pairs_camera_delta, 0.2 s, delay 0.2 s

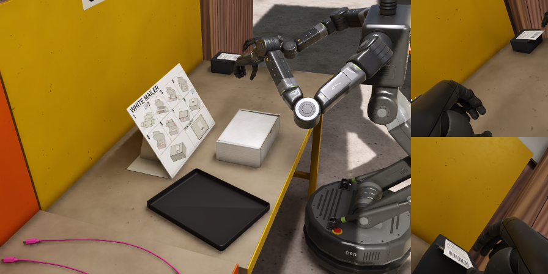R 215 -434 2423, -70 38 60, -59 -78 -20, 26, tips 15 26 124, 21 67 126, 4 68 125, -13 68 122, -27 70 109. L 177 -260 1980, 4 70 71, 73 46 -50, 26, tips 15 -26 125, 21 -67 126, 4 -67 125, -13 -68 122, -27 -69 109. Base. Camera 1810, -5 -85 -52

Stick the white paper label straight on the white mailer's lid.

R: position x=-40 y=+19 z=+26 rotation rx=+2.7 ry=-3.3 rz=+5.1 grip=+1 thumb thumb_x=+0 thumb_y=+0 thumb_z=+0 index index_x=+0 index_y=+0 index_z=-1 middle middle_x=+0 middle_y=+0 middle_z=+0 little little_x=+0 little_y=+0 little_z=+0 | L: position x=+0 y=+0 z=+0 grip=-1 thumb thumb_x=+0 thumb_y=+0 thumb_z=+0 index index_x=+0 index_y=+0 index_z=+0 middle middle_x=+0 middle_y=-1 middle_z=+0 ring ring_x=+0 ring_y=-1 ring_z=+0 little little_x=+0 little_y=+0 little_z=+0 | base forward=+0 left=+0 turn_left=+0.0
